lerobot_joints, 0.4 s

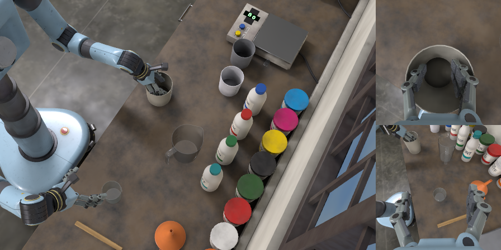R joints 42 16 90 -116 106 -50, 573 -181 308, 22 71 -67, 96 -28 1, 104. L joints 13 6 101 -10 -84 -151, 534 337 78, 46 27 -85, 50 -87 0, 57. Torso joints 506. Camera 947 -414 1720, -14 37 -92, 87 49 7
{"right_j1.pos": 41.8, "right_j2.pos": 15.9, "right_j3.pos": 89.7, "right_j4.pos": -116.4, "right_j5.pos": 105.6, "right_j6.pos": -50.0, "right_grip.pos": 100, "left_j1.pos": 12.7, "left_j2.pos": 6.3, "left_j3.pos": 100.6, "left_j4.pos": -9.6, "left_j5.pos": -84.0, "left_j6.pos": -151.4, "left_grip.pos": 55, "t1.pos": 505.6}

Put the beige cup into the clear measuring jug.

{"right_j1.pos": 41.8, "right_j2.pos": 15.9, "right_j3.pos": 89.7, "right_j4.pos": -116.4, "right_j5.pos": 105.6, "right_j6.pos": -50.1, "right_grip.pos": 100, "left_j1.pos": 15.9, "left_j2.pos": 6.6, "left_j3.pos": 105.7, "left_j4.pos": -9.1, "left_j5.pos": -92.1, "left_j6.pos": -153.3, "left_grip.pos": 57, "t1.pos": 505.7}
